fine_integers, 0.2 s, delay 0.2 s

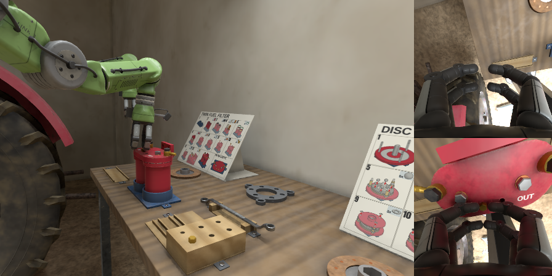R 441 54 953, -13 3 -99, -22 -98 0, 13, tips 19 -13 130, 18 16 130, -18 8 131, -18 -8 131. L 529 458 1032, 0 0 -100, -24 -97 0, 15, tips 19 15 131, 18 -16 131, -18 -15 131, -18 16 131. Base. Camera 195 -734 1109, 54 83 -14, 84 -54 2
44114,5419,95275,-31043,3399,2122,1259,1859,-1284,13022,1842,1575,13036,-1842,778,13056,-1842,-775,13052,52881,45841,103176,31152,-3736,-63,1504,1865,1549,13070,1842,-1555,13098,-1842,-1540,13058,-1842,1566,13083,0,0,0

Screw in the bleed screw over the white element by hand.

44115,5412,95274,-31033,3434,2117,0,1859,-778,12781,1842,808,12682,-1842,110,12627,-1842,-102,12622,52880,45819,103189,31154,-3737,-63,1511,1865,1589,13070,1842,-1557,13091,-1842,-1469,13062,-1842,1575,13076,-5,-7,-1
